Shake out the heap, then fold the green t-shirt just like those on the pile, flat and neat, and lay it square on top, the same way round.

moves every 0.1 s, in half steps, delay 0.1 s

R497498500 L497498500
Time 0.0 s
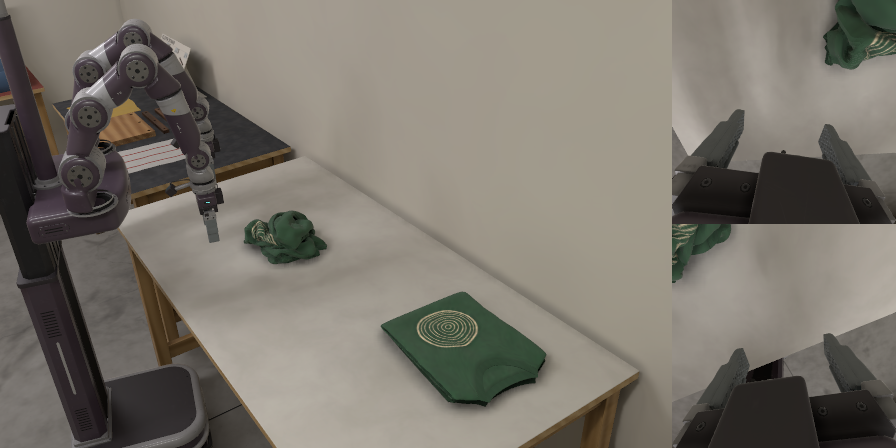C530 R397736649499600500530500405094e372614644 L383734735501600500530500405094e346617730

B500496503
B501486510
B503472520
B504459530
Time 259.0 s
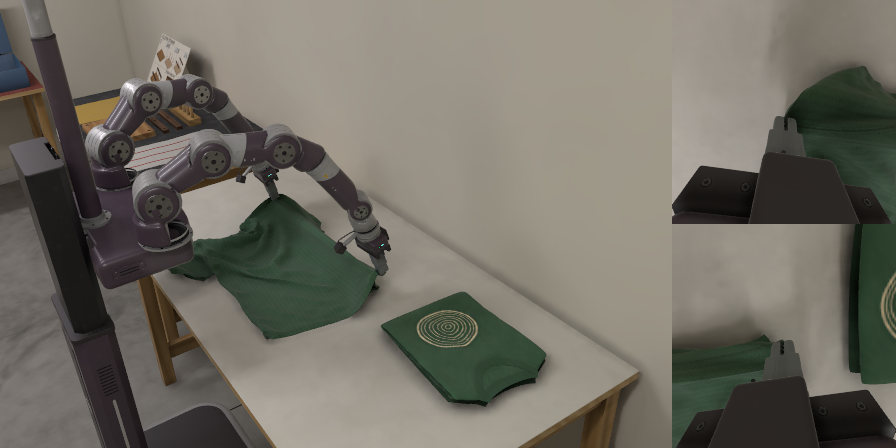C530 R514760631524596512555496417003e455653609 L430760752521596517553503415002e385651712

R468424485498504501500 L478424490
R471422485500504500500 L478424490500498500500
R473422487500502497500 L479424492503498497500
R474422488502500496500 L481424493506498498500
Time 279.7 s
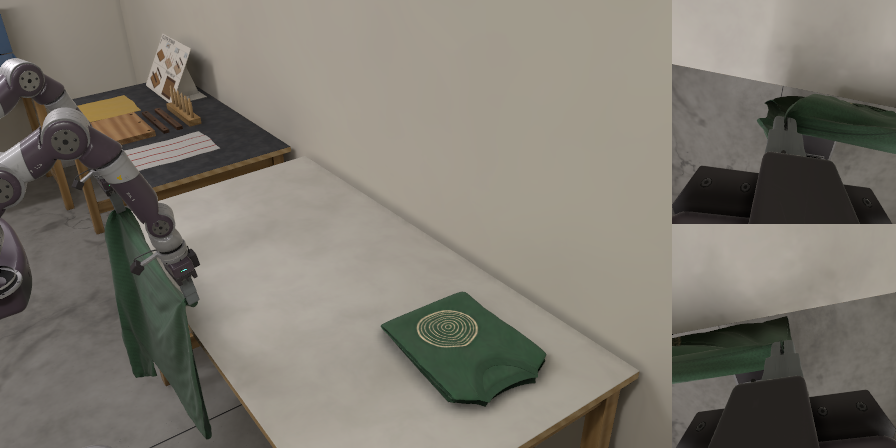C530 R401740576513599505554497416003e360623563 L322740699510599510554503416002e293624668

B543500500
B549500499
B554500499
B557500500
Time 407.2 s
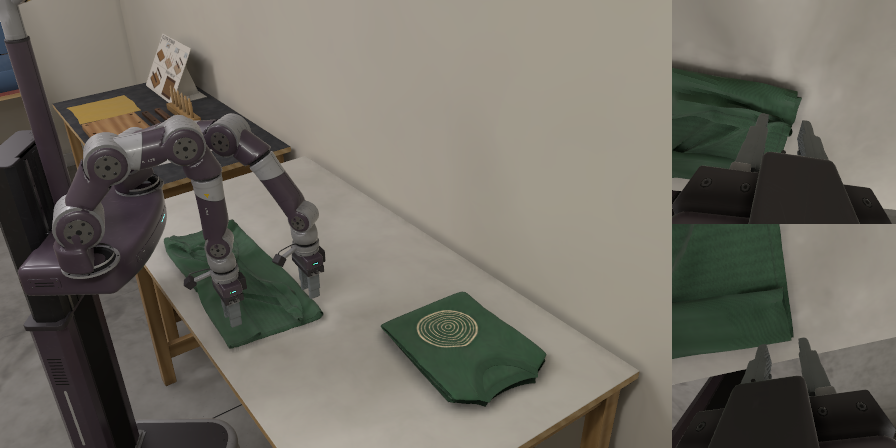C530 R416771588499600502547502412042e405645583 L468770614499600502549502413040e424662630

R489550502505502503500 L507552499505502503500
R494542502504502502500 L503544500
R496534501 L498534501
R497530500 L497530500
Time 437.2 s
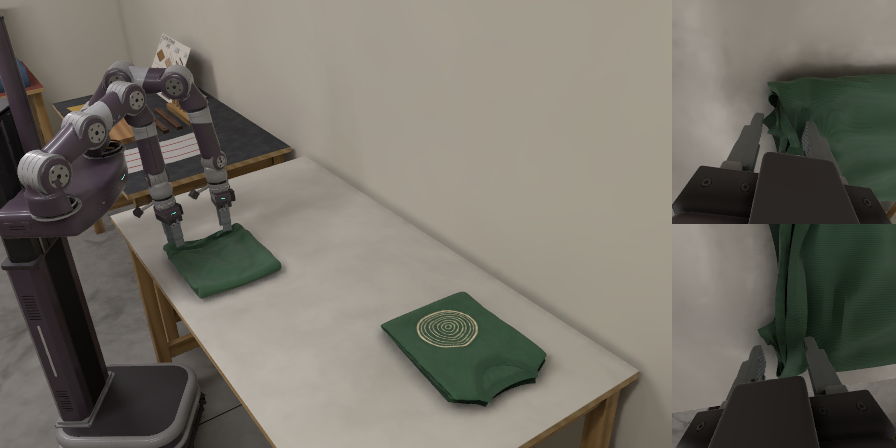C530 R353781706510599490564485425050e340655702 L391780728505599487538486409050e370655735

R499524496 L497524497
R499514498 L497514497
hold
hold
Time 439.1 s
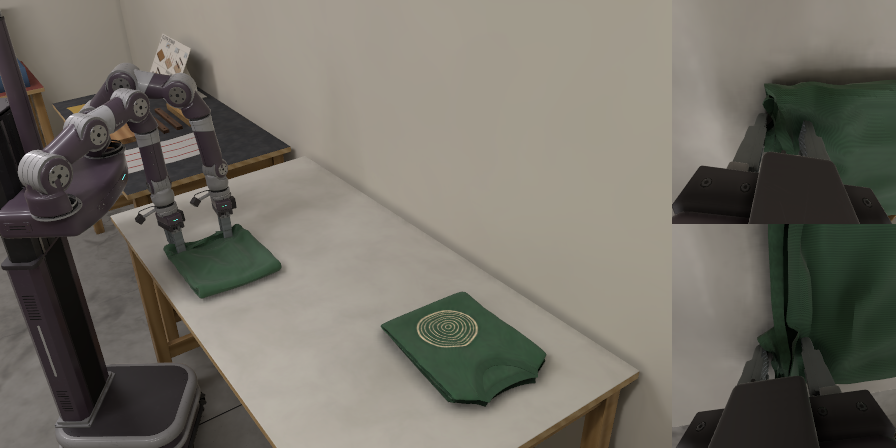C530 R353785706510599489564485425039e341659703 L391784728505599487538486409042e370660734

L499504498
R499502498500500500494 L499504498500500500492
hold
R499502498 L499502498
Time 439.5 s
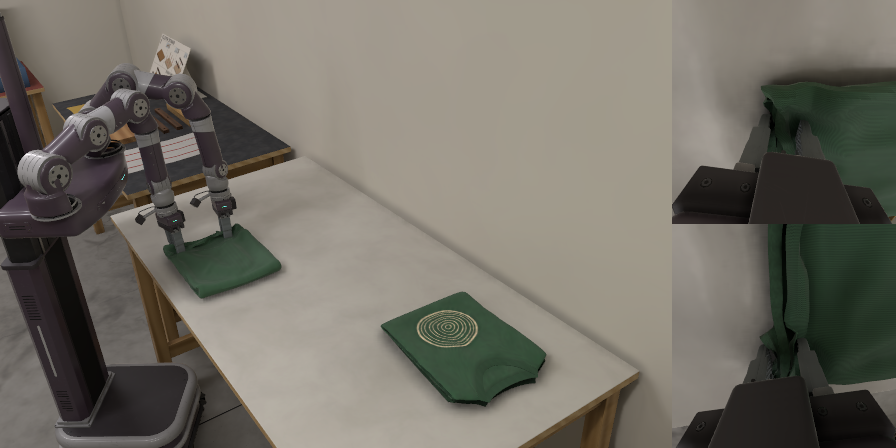C530 R353785706510599489564485425033e341659703 L391785728505599487538486409034e370661735

L499502498500500500497
hold
R499502498
R499502498500500500492 L499504498502500499494
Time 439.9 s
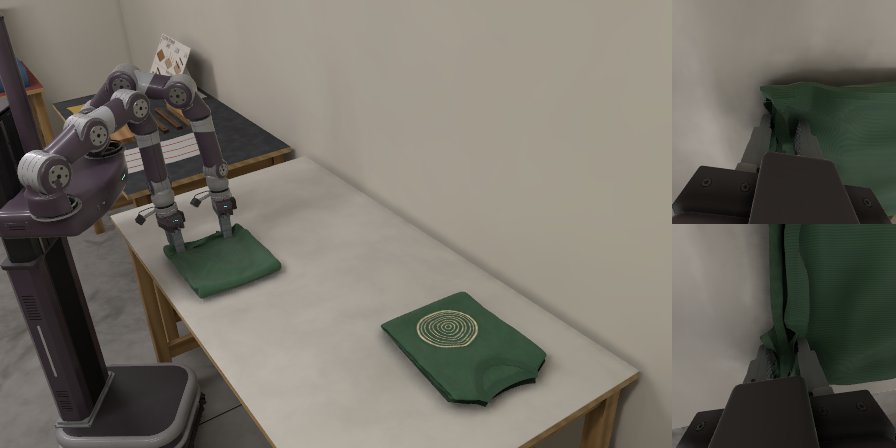C530 R353785706510599489564485425033e341660703 L391785728505599487538486409031e370661735

hold
L497502500500500500497
R499502498501500502497
hold
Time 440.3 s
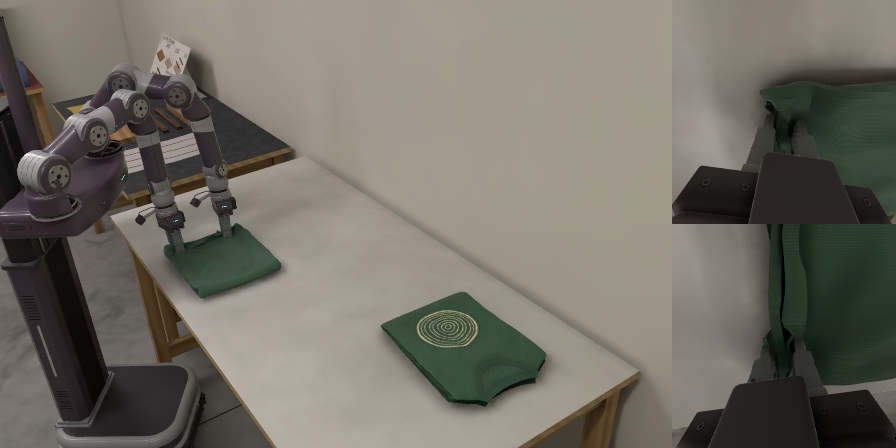C530 R353785706510599489564485425024e341660703 L391785728505599486538486409024e370661735

hold
R497502500500500500493 L497504500503500500493
hold
R497504500
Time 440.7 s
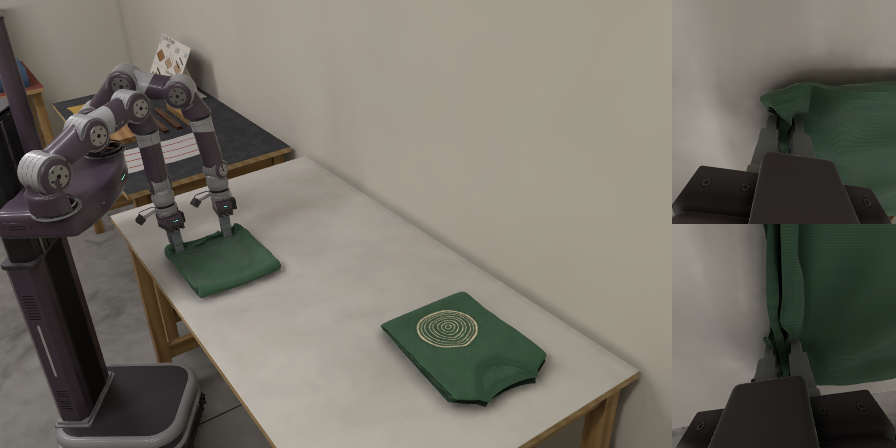C530 R353785706510599489564485425017e341660703 L391785727505599487538486409018e370661734

L497504500500500500497
R497502500500500500493 L497502500500500500492
hold
R497502500501500502497 L496504501501500502497
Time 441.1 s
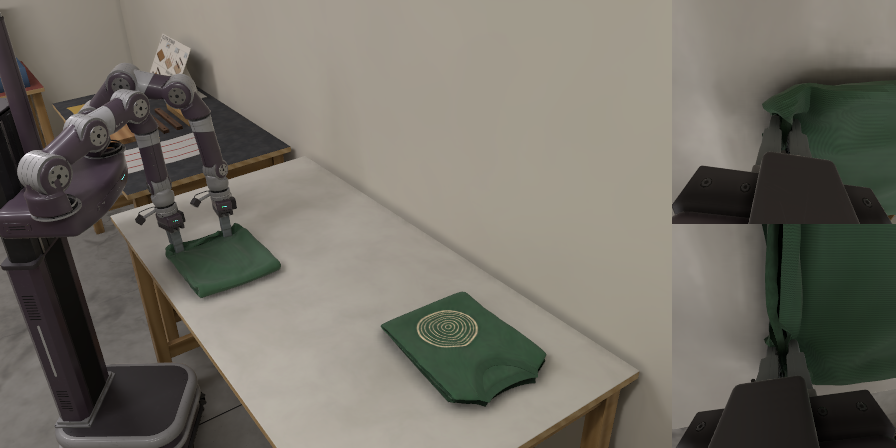C530 R353785706510599489564485425012e341660703 L391785727505599487538486409012e370661735

hold
R497504500501498502496 L497504500502500499496
hold
R497502500500500500497
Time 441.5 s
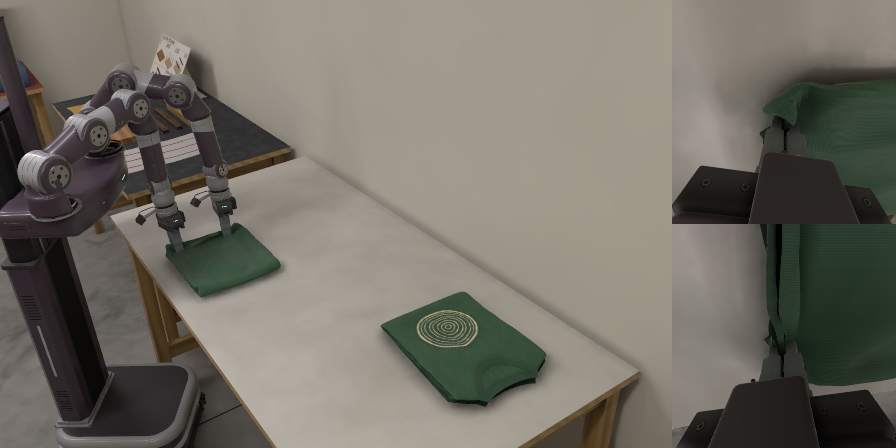C530 R353785706510599489565485425007e341659703 L391785727505599487538486409007e370661735

hold
L496504501501500502497
hold
hold
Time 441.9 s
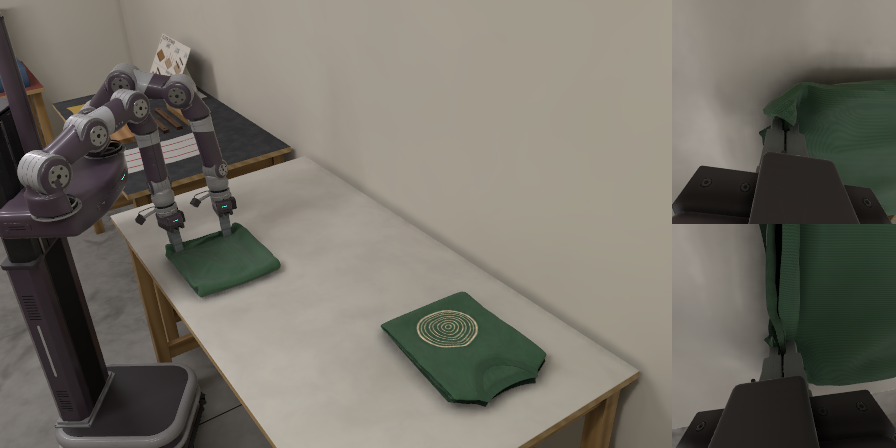C530 R353785706510599489564485425007e341659703 L391785727505599487538486409006e370661735

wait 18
R499500498501500502500 L497500500
R497486497505500503500 L499486498507500502500
R499470496509502508500 L500472497511498504500
R500462494511504509500 L502462496512496505500
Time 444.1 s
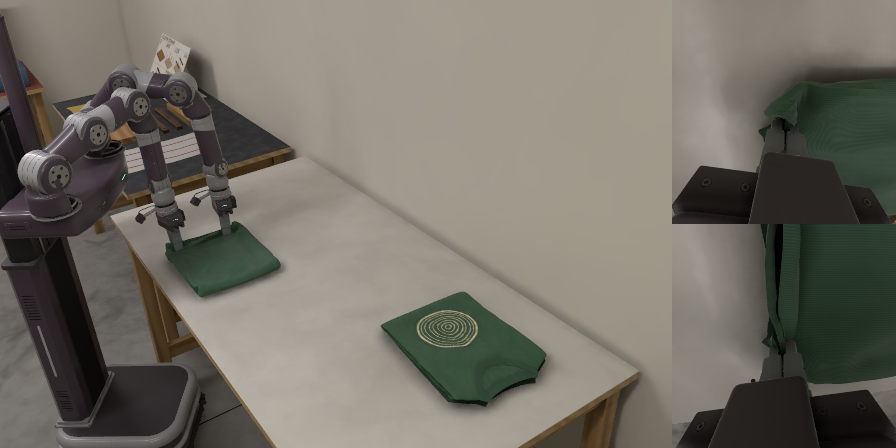C530 R353782706508599492564489424007e342656701 L391782727504599491539490409006e373657733

R499462493511504509500 L500460494511498504500
R499468493508502509500 L499466496508498503500
R498474494505502506500 L499474496508498503500
R497480497504502505500 L499478496507498502500
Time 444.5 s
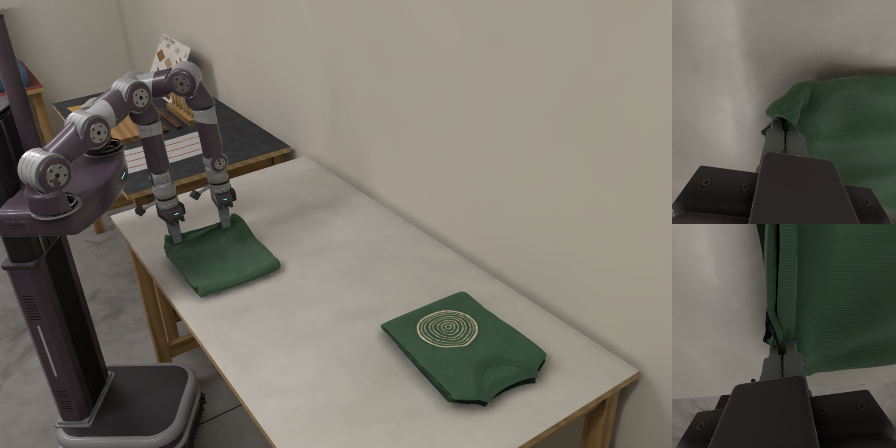C530 R353775705502600499563498422006e345648697 L392774727501600497541497409006e378649729

R499484496504500505500 L499482498507498502500
R500488497501500504500e501492486 L502488499e491494492
R499496498e497502487 L500496497504500502500e489504494
Re494506487 Le486506496
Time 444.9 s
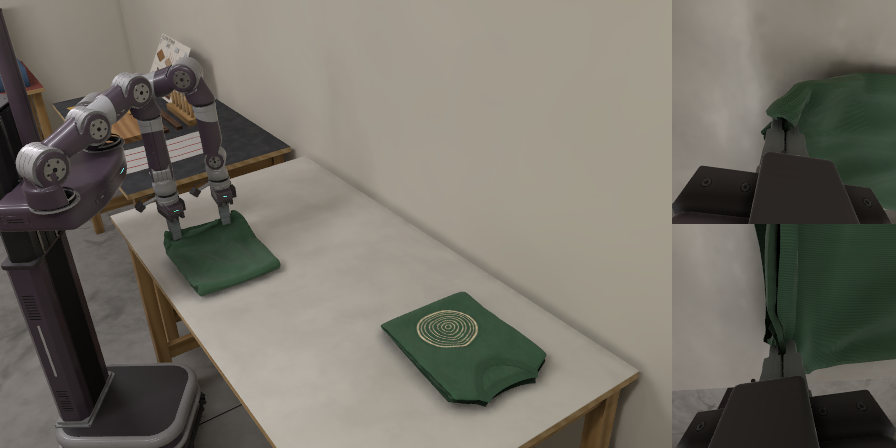C530 R354773705501600501563500422006e347646696 L392772726500600500542500409006e378647727

Re494504487
Re494504487
Re494504487
Re494504487
Re494504487
R497498497500500500500
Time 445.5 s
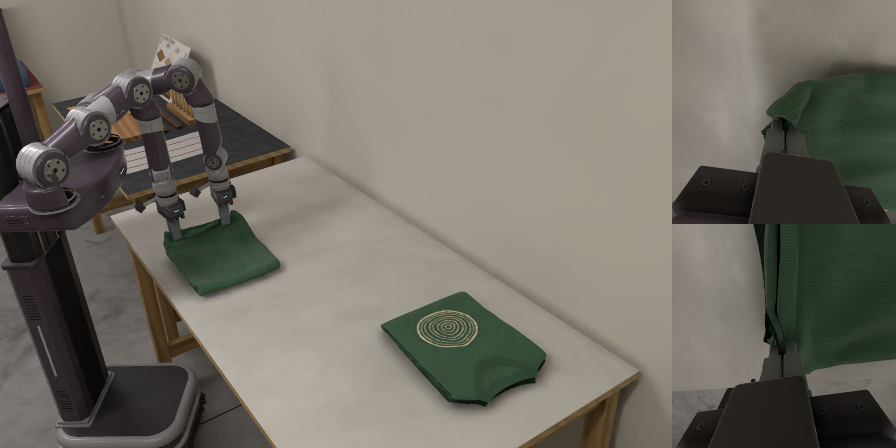C530 R354773705501600501563500422006e347646696 L392772726500600500542500409006e377647727

hold
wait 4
L499494498
L499492498
hold
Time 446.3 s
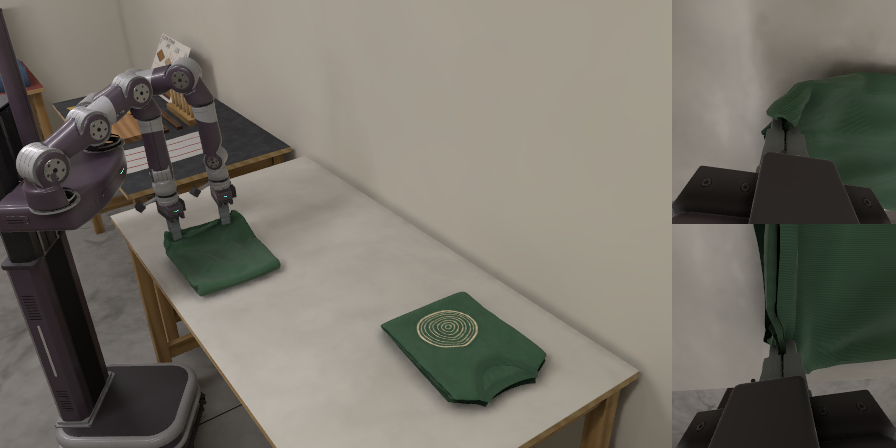C530 R354773705501600501563500422006e347646696 L392771726500600500542500409006e377646727

hold
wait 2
R499488496 L500486497502500499500
R501464492500502500500 L502464493500500497500
R502448487 L504448489499498496500
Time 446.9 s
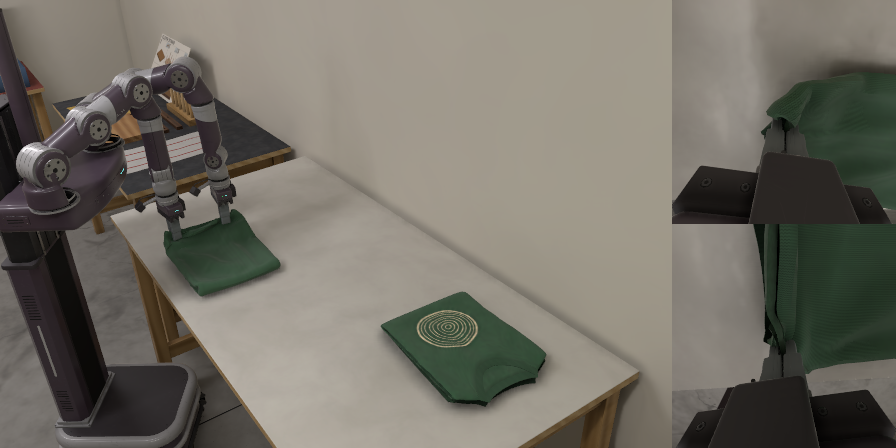C530 R354771705501600501562500422006e346643695 L392769726500600500542500409006e376643727

R501446486498502501500e493450474 L505442488499498496500e478452496
R504446489500504503500 L506444489e472456495
R498432486 L505446490500498497500
R499424487 L506442489500498494500
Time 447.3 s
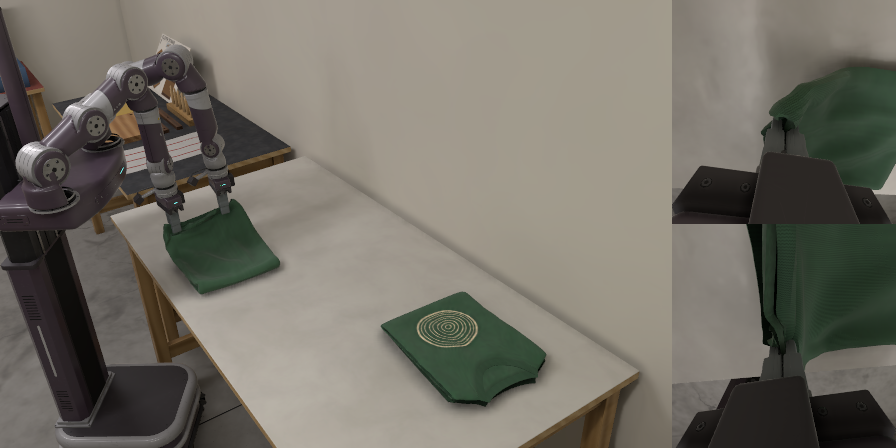C530 R356760702502600501561499420006e345632690 L394757724503600499543498410006e370632726

R501440486500502500500 L505446488
R504446489500504500500 L508444488500500497500
R504444489 L506444489499498496500
R504444489498502501500 L506444489499498496500
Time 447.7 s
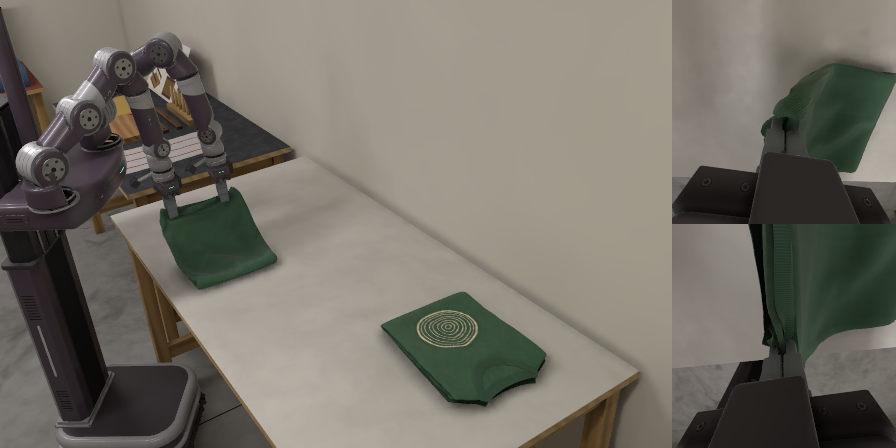C530 R356747700501600502559501419006e341621683 L395745722506600499543497410006e364623725

R502444487 L506444489500498497500
R502446487500504500500 L506444489502500496500
R505446488 L506444489500500494500
R502458490 L503458492
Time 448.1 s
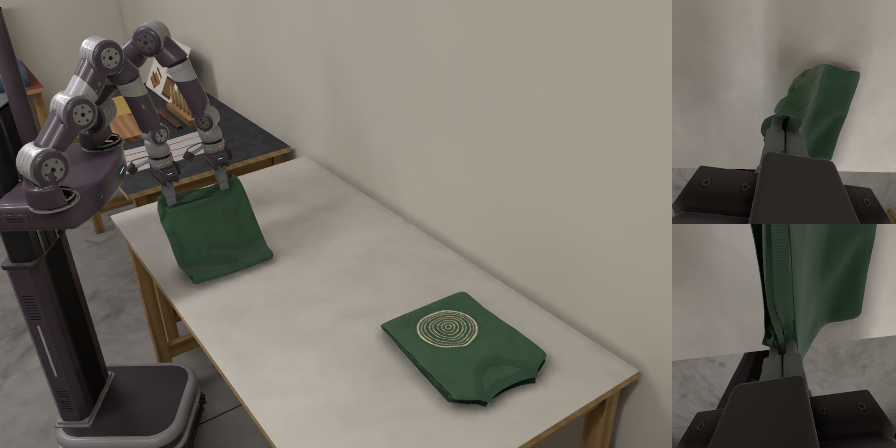C530 R358733697501600502557501418006e337612676 L397732719510599499544495410006e356615724

R500478494 L500480494
hold
L500498500
R497500500
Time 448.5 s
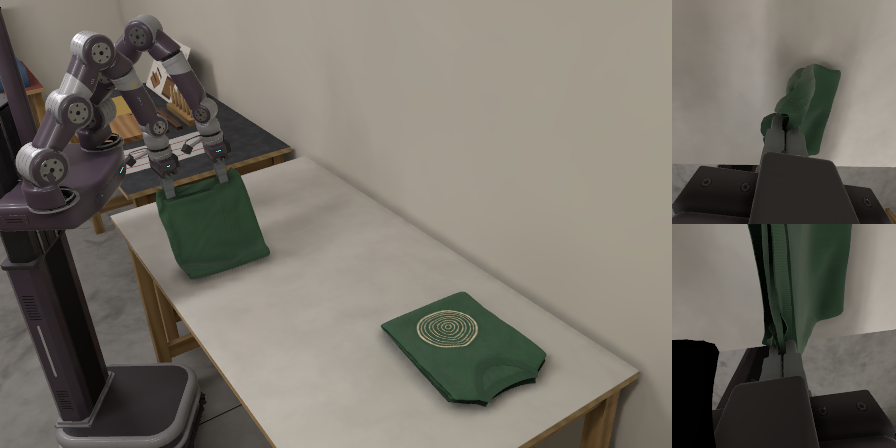C530 R358731697501600502557501418006e336611674 L397730719510599499544495410006e355613724

hold
hold
R496498498
hold
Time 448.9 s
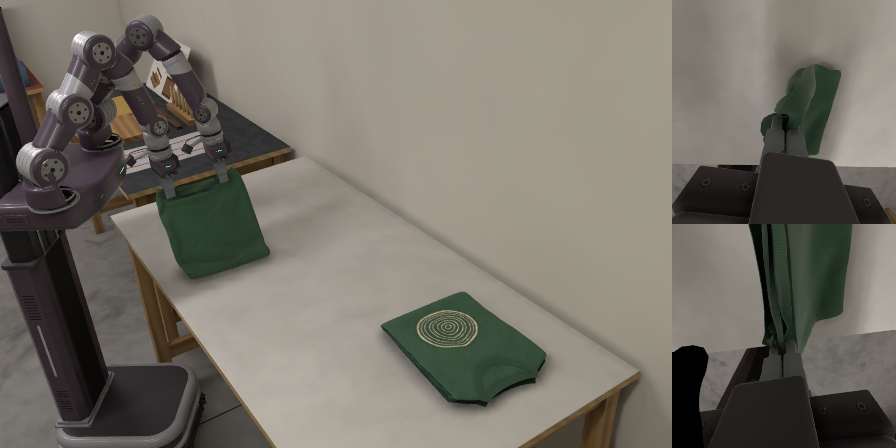C530 R358731697501600501557501418006e336611674 L397730719510599499544495410006e355613724

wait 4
L499496498
R497490500 L499490498
R497478500e496482498 L499476498e500480500
R496464498e500468500 L497464500e503464500
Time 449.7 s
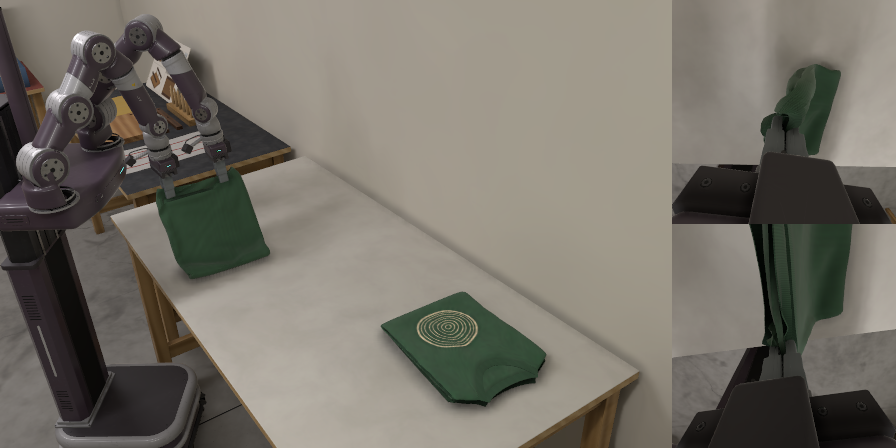C530 R358730697501600501557501418006e335609673 L397728719510599499544495410006e354611724

R496454498e500456500 L497456500e501456502
R497446497498502501500e497452497 L499446498e496452501
R499448498e497454497 L499446498e496452501
R497454500500500500500e500458500 L499454498e498456501
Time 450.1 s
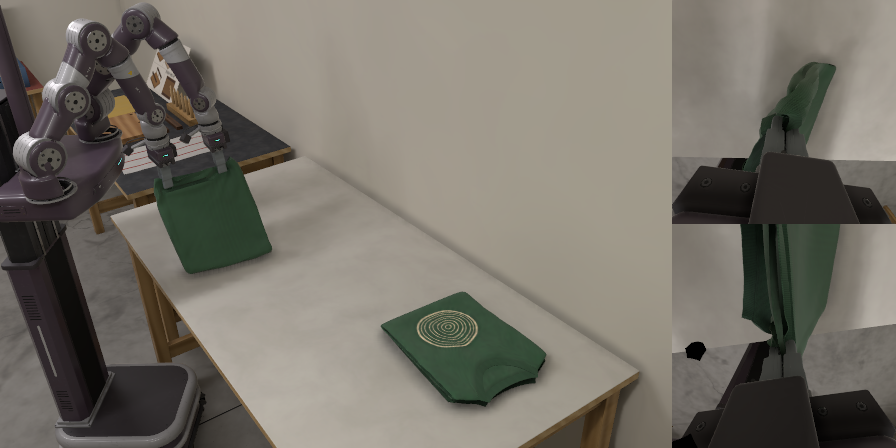C530 R358719697501600501557500418006e334599673 L397718719511599499544494410006e354601725

R496456498e500458500 L497456500e498458501
R499456498e500456500 L497454500e498456501
R499458498e501458502 L499456498e501458502
R497458497e501458502 L499456498e503458500
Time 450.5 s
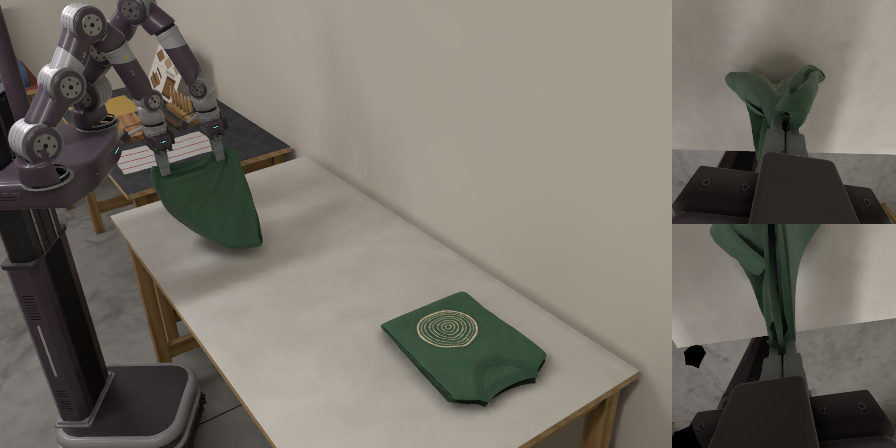C530 R358710697501600501557500418006e334590673 L397708719510599499544494410006e354592725

R496456498e500458500 L499456498e501456502
R496456498e500458500 L499456498e500458500
R497458497e501458502 L499456498e500458500
R499458498e501458502 L496456498e500458500
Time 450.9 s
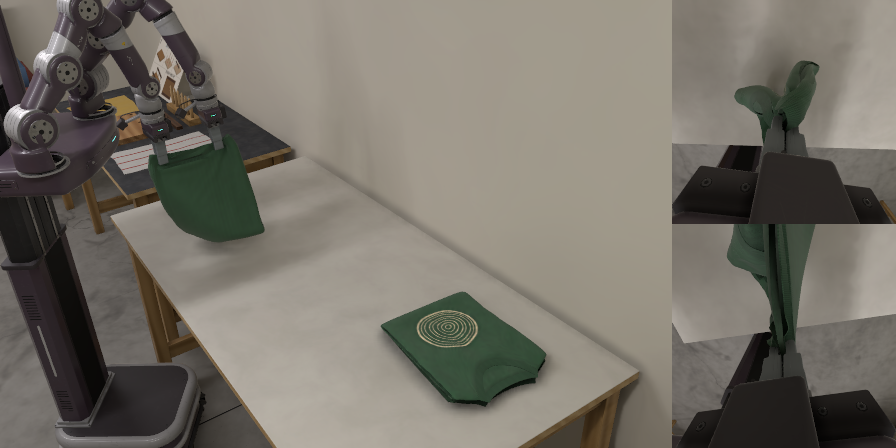C530 R358700697501600501557500418006e334580673 L397699719510599499544495410006e354583725

R497458500e501460502 L496458498e503458500
R497466500e504464505 L499464498e507464499
R497478497e507474508 L499478498e508476501
L499490498
